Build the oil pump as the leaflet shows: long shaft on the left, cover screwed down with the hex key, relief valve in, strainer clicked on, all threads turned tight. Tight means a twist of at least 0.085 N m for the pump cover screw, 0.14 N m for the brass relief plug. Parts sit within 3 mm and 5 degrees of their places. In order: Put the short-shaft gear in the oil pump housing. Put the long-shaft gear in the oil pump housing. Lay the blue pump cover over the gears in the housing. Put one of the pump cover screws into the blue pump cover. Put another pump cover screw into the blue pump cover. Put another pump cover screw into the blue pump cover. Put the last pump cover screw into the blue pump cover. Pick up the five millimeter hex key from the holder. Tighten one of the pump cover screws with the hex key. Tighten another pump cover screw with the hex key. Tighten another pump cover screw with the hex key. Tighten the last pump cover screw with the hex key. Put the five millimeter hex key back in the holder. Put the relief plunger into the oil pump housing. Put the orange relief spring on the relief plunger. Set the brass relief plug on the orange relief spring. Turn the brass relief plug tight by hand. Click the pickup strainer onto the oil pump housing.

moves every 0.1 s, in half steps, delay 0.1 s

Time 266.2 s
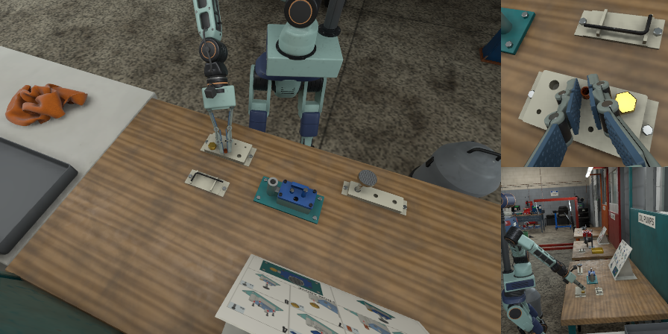C559 R483667366508573433401499487011e474554476

R501466498
R506454495501500502500
R512452487504500507500
R530460469508500517500
R548470450509500526500
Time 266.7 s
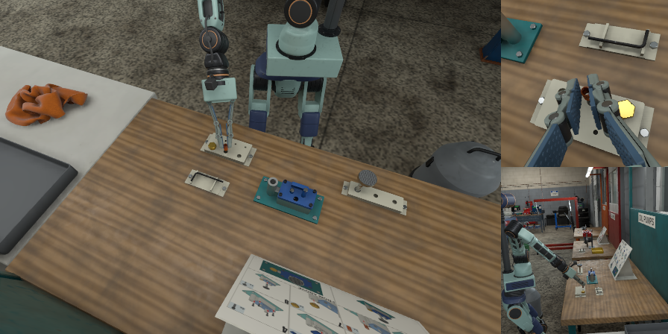C559 R484658365506574434401496487011e482543473

R562472437509500528500
R565470434508500521500
R568468431
R569466429498500499500
R568466431493500488500
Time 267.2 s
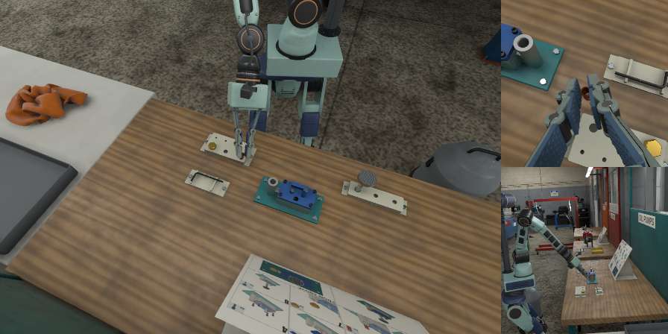C559 R500649348491579439403479486011e499529450

R566466432490498478500
R557470440489498474500
R546478451487500473500
R527504471491500481500
R508524486495500490500
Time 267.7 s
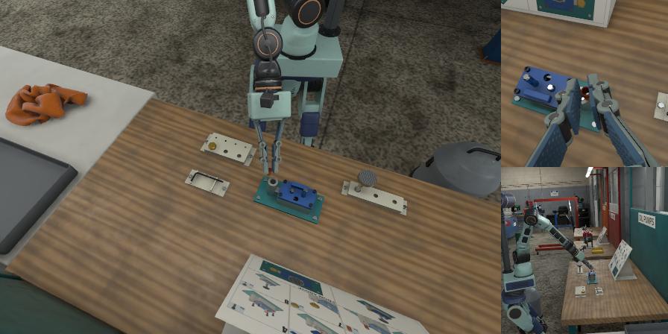C559 R516641331505574433401495487011e498531442

R502522494
R500508500
hold
hold
R500502500
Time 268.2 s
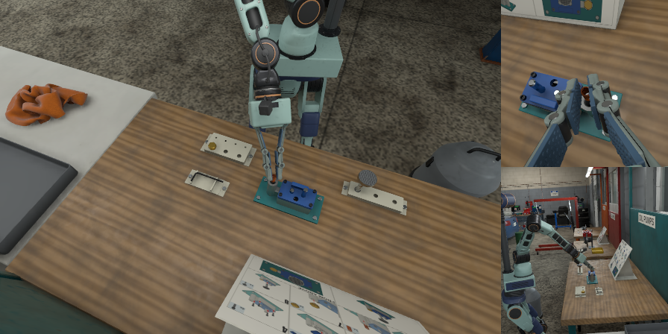C559 R518645329508572431401499487011e488539441

R501504502
R501508504
R501510504502500501500e490510499
R503512505e492508498
R501510504e494508498
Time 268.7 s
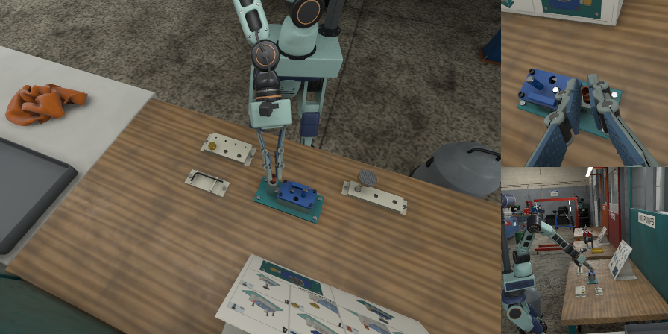C559 R518646330508573432401499487011e486541441

R499510502e492510498
R500508500e490510497
R500508500e490510497
R499510502e490510497
R499512502e493510496
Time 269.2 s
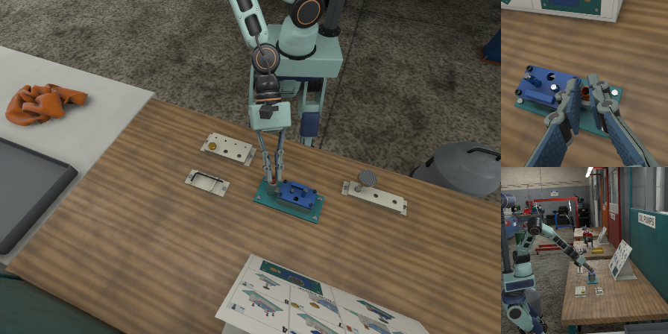C559 R518649330508572432401499487011e484543441

R500510500502500501500e493508496
R500508500e493508496
R499506502e494506498
R499504502e494506500
hold
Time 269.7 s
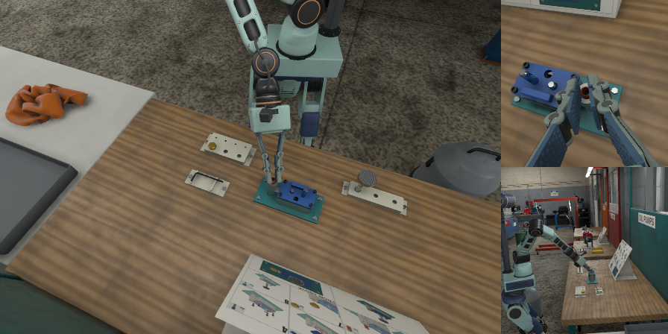C559 R518651330508573432401498487011e481546440

hold
R499500502500500500510
R499500502500500500509
R500500500
hold
